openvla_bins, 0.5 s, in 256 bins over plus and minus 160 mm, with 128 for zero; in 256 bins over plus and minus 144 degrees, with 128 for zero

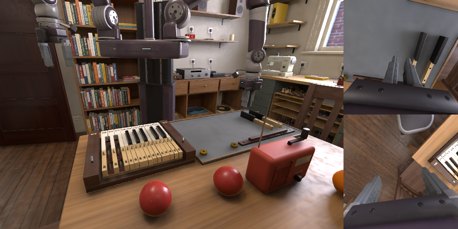R -447 -203 631, -1 93 37, 96 11 -25, 94. L 368 -51 784, -2 93 36, 92 -12 37, 17. Base. Camera 341, 1 -93 -36

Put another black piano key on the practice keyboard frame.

128 128 128 128 128 128 255 160 153 156 128 128 128 47 128 128 128
